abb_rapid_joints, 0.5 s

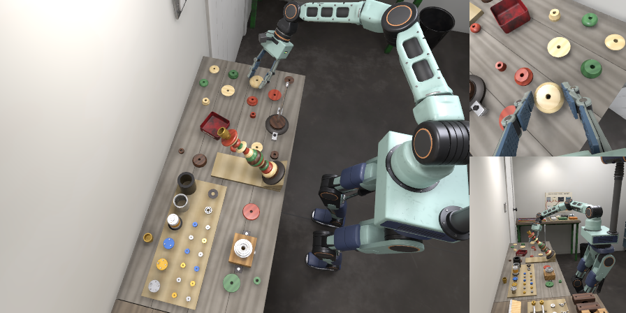R joints 75 83 57 62 -31 60 -90, 532 -363 46, 32 42 -85, 79 -61 0, 56. Torso joints 403. Base. Camera 443 466 1077, 9 -42 -91, -97 -23 1
MoveAbsJ [75.2,83.5,57.1,62.2,-31.2,59.7,-89.6], vmax, fine, tool0;
g_MoveTo 56.2;
Set_torso [402.8];
Set_base [0.0,0.0,0.0];

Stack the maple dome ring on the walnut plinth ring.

MoveAbsJ [83.5,69.1,61.9,81.0,-28.2,58.6,-81.7], vmax, fine, tool0;
g_MoveTo 45.2;
Set_base [0.0,-0.1,0.0];
